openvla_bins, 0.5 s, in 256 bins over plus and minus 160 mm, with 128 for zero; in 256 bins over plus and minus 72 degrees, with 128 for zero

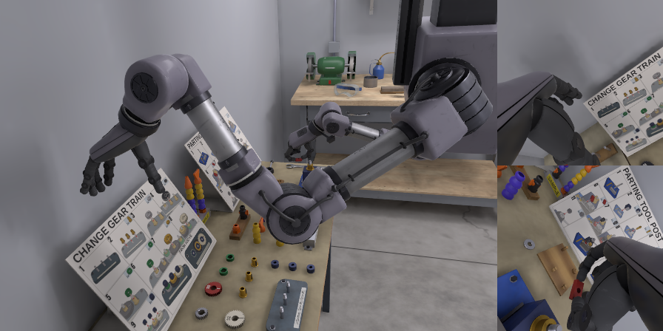R 188 -23 1428, 1 73 69, -100 6 -5, 12, tips 15 27 108, 22 63 109, 5 45 65, -12 42 57, -28 39 52. L -218 36 684, 8 89 45, 96 5 -28, 96, tips 15 12 123, 26 -105 124, 5 -106 125, -16 -106 122, -40 -102 103. Base. Camera 759, -8 -89 -45

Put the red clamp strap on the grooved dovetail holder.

186 150 110 131 169 149 0 128 128 128 128 128 128 128 128 128 128 128 128 128 128 128 128 128 128 128 128 128 255 128 128 128 128 128 128 128 128 128 128 128 128 128 128 128 128 128 128
